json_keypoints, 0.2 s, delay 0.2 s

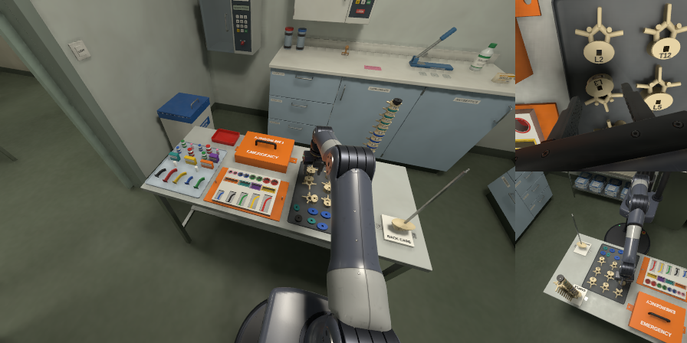R 702 113 74, -1 0 -100, 24 -97 0, 58. Base. Head 17 48. Camera 18 177 787, 64 20 -74, 29 -96 0
{"arm": {"points": [702.6, 113.7, 193.8, 692.4, 151.2, 73.8, 710.9, 75.2, 73.9]}, "base": [0.0, 0.0, 0.000], "head": [0.299, 0.838]}

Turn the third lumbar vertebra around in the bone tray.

{"arm": {"points": [701.6, 113.9, 182.7, 691.9, 152.1, 62.8, 709.1, 75.8, 62.6]}, "base": [0.0, 0.2, 0.000]}
